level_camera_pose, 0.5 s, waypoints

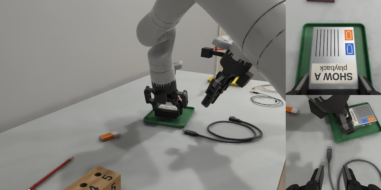R 195 254 779, -39 87 29, 59 0 81, 34. L 85 342 917, 16 89 43, 93 1 -36, 74. Camera 379, 0 30 95, 100 0 0
R549563445461587529559500581034 L521586479516589543593501464074

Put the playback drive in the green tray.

L521589479516588544593501464064
